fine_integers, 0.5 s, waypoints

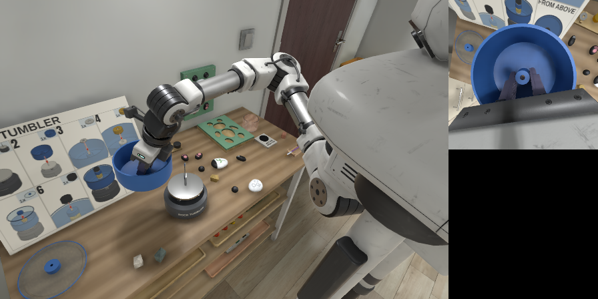R 555 350 208, 25 26 -93, 71 -70 0, 27. Base. Camera 59 410 671, 66 -40 -63, -46 -89 8
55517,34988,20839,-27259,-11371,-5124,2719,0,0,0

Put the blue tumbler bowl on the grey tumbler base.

55745,24519,23639,-28120,-9703,-5223,8,-30,-16,-1
